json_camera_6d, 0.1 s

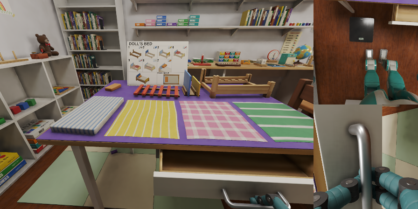R 253 243 320, 4 -6 100, -1 100 6, 0, tips 0 -4 143, 12 0 143, -12 0 143. L -140 -148 103, 0 90 43, 100 2 -4, 126, tips 0 75 145, 12 -74 147, -12 -74 147. Base. Head 3 26. Camera 1064, 0 -90 -44
{"right": {"position": [0.253, 0.243, 0.320], "rotation": [0.999, 0.015, -0.040, -0.012, 0.998, 0.061], "gripper": 0.000, "thumb": [0.000, -0.004, 0.143], "index": [0.012, 0.000, 0.143], "middle": [-0.012, 0.000, 0.143]}, "left": {"position": [-0.140, -0.148, 0.103], "rotation": [0.049, -0.434, 0.899, 0.999, 0.022, -0.044], "gripper": 0.126, "thumb": [0.000, 0.075, 0.145], "index": [0.012, -0.074, 0.147], "middle": [-0.012, -0.074, 0.147]}, "base": [0.000, 0.000, 0.000], "head": [0.050, 0.450]}

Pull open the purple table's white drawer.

{"right": {"position": [0.252, 0.256, 0.298], "rotation": [0.999, 0.012, -0.040, -0.010, 0.998, 0.058], "gripper": 0.000, "thumb": [0.000, 0.015, 0.130], "index": [0.012, -0.013, 0.136], "middle": [-0.012, -0.013, 0.136]}, "left": {"position": [-0.140, -0.148, 0.103], "rotation": [0.049, -0.435, 0.899, 0.999, 0.022, -0.043], "gripper": 0.126, "thumb": [0.000, 0.075, 0.145], "index": [0.012, -0.074, 0.147], "middle": [-0.012, -0.074, 0.147]}, "base": [0.000, 0.000, 0.000], "head": [0.048, 0.450]}
